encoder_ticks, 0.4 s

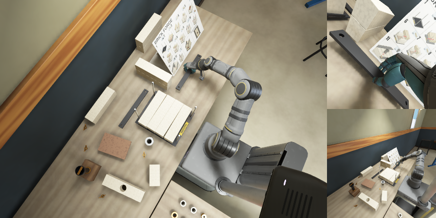R joints 84 53 36 93 13 24 -75, 413 -355 42, 0 1 -100, 100 0 0, 24, tips 14 23 105, 18 60 105, 4 60 105. Torso joints 581. Base. Camera 257 235 1243, 14 -23 -96, -86 -51 0
3000,2648,2460,3101,2191,2317,1198,24,14,23,105,18,60,105,4,60,105,581,0,0,2048

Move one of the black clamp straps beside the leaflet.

3001,2672,2459,3099,2188,2298,1186,10,16,46,97,18,46,101,3,52,103,581,0,0,2048
